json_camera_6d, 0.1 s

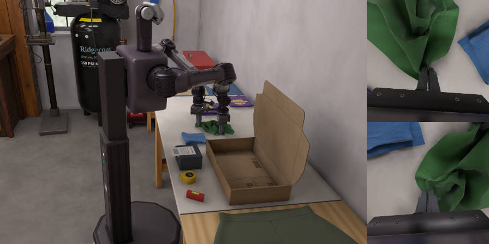R 219 61 1939, -3 90 44, 0 -44 90, 3. L 96 8 2016, 4 92 39, -58 34 -74, 2. Base. Camera 902, 4 -90 -43
{"right": {"position": [0.219, 0.061, 1.939], "rotation": [-0.999, -0.030, -0.017, -0.002, -0.438, 0.899], "gripper": 0.003}, "left": {"position": [0.096, 0.008, 2.016], "rotation": [0.817, 0.197, -0.542, -0.576, 0.337, -0.745], "gripper": 0.002}, "base": [0.000, 0.000, 0.000]}

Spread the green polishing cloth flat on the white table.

{"right": {"position": [0.219, 0.062, 1.942], "rotation": [-0.999, -0.030, -0.017, -0.002, -0.435, 0.900], "gripper": 0.000}, "left": {"position": [0.096, 0.008, 2.016], "rotation": [0.817, 0.197, -0.542, -0.575, 0.338, -0.745], "gripper": 0.001}, "base": [0.000, 0.000, 0.000]}
